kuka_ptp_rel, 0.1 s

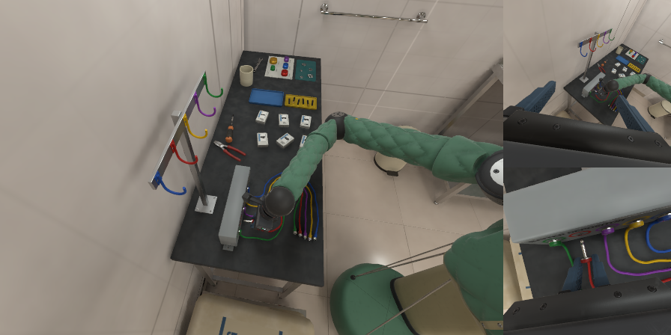R joints 41 58 -45 119 -130 93 65, 718 -362 60, 32 -11 -94, -32 -95 0, 18. L joints 77 23 -29 97 -89 87 -8, 796 21 605, 20 -83 -52, -97 -24 1, 110. Torso joints 693. Camera 794 -51 875, -11 -56 -82, -99 16 2

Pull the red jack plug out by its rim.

R: PTP_REL {A1 0.81, A2 0.37, A3 0.68, A4 1.07, A5 1.21, A6 1.38, A7 0.33}
R: GRIP(0.0)
